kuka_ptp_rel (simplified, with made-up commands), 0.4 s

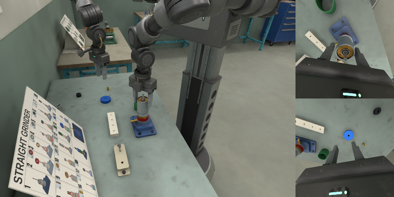R joints 95 43 -117 123 -68 -10 -13, 415 -289 176, 0 0 -100, 0 -100 0, 42. L joints 96 -9 -124 103 -54 -2 -150, 401 -8 141, 0 0 -100, -20 98 0, 62. Torso joints 859. Base. Camera 879 464 607, -61 -56 -55, -69 73 2

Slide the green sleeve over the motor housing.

R: PTP_REL {A1 -7.03, A2 -11.40, A3 0.21, A4 3.79, A5 -0.47, A6 -8.30, A7 14.99}
R: GRIP(77.0)
L: PTP_REL {A1 6.52, A2 1.69, A3 4.72, A4 5.18, A5 -2.45, A6 4.32, A7 3.28}
